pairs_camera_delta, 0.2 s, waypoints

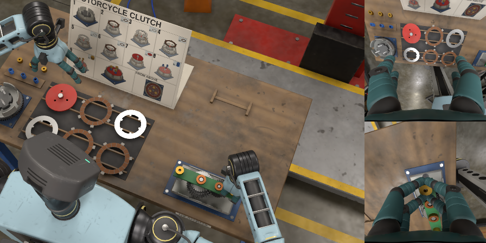R 156 209 1431, -1 44 90, -57 74 -37, 0, tips 19 -7 130, 19 5 130, -19 6 130, -19 -2 129. L -353 -150 1362, -1 44 90, 96 26 -12, 112, tips 19 66 131, 19 -66 131, -19 -66 131, -19 66 131. Base. Camera 1466, 1 -44 -90

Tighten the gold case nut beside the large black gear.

R: position x=+1 y=+0 z=+1 rotation rx=-0.5 ry=+15.5 rz=+31.4 thumb thumb_x=+0 thumb_y=+7 thumb_z=-3 index index_x=+0 index_y=-11 index_z=-5 middle middle_x=+0 middle_y=-11 middle_z=-5 ring ring_x=+0 ring_y=+8 ring_z=-5 | L: position x=+0 y=+0 z=+0 | base forward=+0 left=+0 turn_left=+0.0
